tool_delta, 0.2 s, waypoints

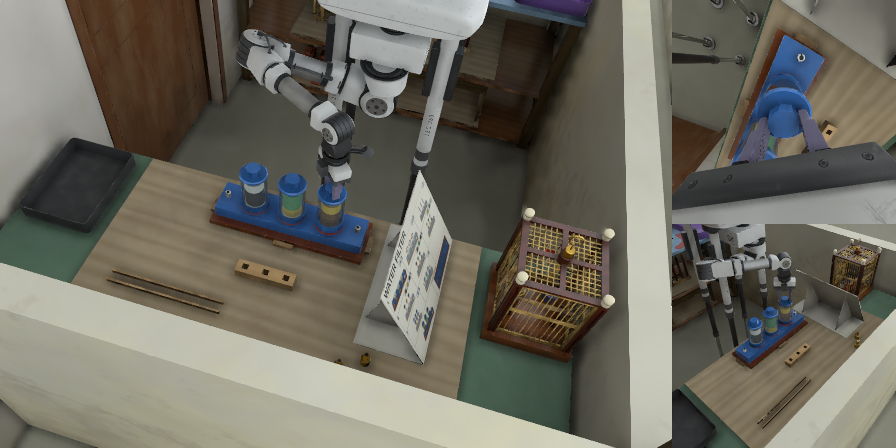R 73 1217 1027, 0 100 0, 40 0 -92, 41. Base. Camera 1446, 5 80 60, 100 -7 0

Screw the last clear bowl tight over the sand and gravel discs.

R500499501500500555495 B500500500
